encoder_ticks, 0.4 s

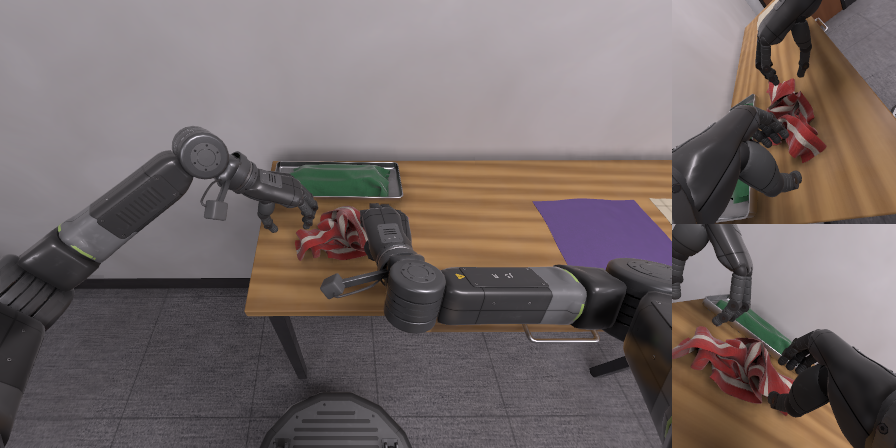R joints 56 36 -87 131 -9 -89 85, 429 -64 897, 46 5 -89, 88 8 46, 40, tips 14 19 125, 21 74 126, 4 74 126, -12 75 122, -28 77 109. L joints 54 38 -52 99 82 -71 -32, 460 94 895, 1 -4 -100, -19 98 -4, 50, tips 15 -14 124, 21 -79 125, 4 -79 125, -12 -80 122, -27 -81 109. Torso joints 295. Base. Head 0 50. Camera 88 0 1379, 61 0 -79, 0 -100 0
2681,2461,1057,3534,1947,1041,3015,40,14,19,125,21,74,126,4,74,126,-12,75,122,-28,77,109,2664,2480,1452,3176,2983,1241,1681,50,15,-14,124,21,-79,125,4,-79,125,-12,-80,122,-27,-81,109,295,0,0,2048,2048,2616

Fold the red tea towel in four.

2658,2455,1034,3528,1878,1034,3031,40,15,19,125,21,74,126,4,74,125,-12,74,122,-28,77,109,2691,2441,1434,3108,3036,1180,1544,50,15,-14,124,21,-79,125,4,-80,125,-12,-80,122,-27,-82,109,295,0,0,2048,2049,2616
